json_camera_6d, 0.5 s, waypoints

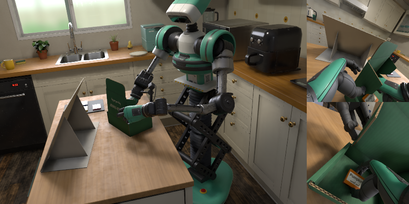R -120 112 1403, 8 92 37, -78 29 -55, 45, tips 15 16 124, 24 76 125, 6 76 125, -10 43 56, -22 41 51. L -125 53 1265, -30 17 94, 94 -11 32, 44, tips 15 -15 125, 24 -75 125, 6 -74 125, -10 -41 66, -22 -40 59. Base. Camera 1516, -8 -92 -39
{"right": {"position": [-0.120, 0.112, 1.403], "rotation": [0.620, 0.248, -0.744, -0.781, 0.290, -0.554], "gripper": 0.045, "thumb": [0.015, 0.016, 0.124], "index": [0.024, 0.076, 0.125], "middle": [0.006, 0.076, 0.125], "ring": [-0.010, 0.043, 0.056], "little": [-0.022, 0.041, 0.051]}, "left": {"position": [-0.125, 0.053, 1.265], "rotation": [-0.158, -0.979, 0.132, 0.942, -0.110, 0.317], "gripper": 0.044, "thumb": [0.015, -0.015, 0.125], "index": [0.024, -0.075, 0.125], "middle": [0.006, -0.074, 0.125], "ring": [-0.010, -0.041, 0.066], "little": [-0.022, -0.040, 0.059]}, "base": [0.000, 0.000, 0.000]}

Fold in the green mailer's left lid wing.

{"right": {"position": [-0.120, 0.119, 1.407], "rotation": [0.618, 0.251, -0.745, -0.783, 0.286, -0.553], "gripper": 0.030, "thumb": [0.019, 0.029, 0.123], "index": [0.023, 0.072, 0.125], "middle": [0.006, 0.072, 0.124], "ring": [-0.010, 0.043, 0.056], "little": [-0.021, 0.042, 0.052]}, "left": {"position": [-0.130, 0.056, 1.273], "rotation": [-0.187, -0.974, 0.127, 0.932, -0.134, 0.337], "gripper": 0.032, "thumb": [0.016, -0.022, 0.125], "index": [0.024, -0.068, 0.125], "middle": [0.006, -0.068, 0.125], "ring": [-0.010, -0.041, 0.066], "little": [-0.022, -0.039, 0.059]}, "base": [0.000, 0.000, -0.001]}
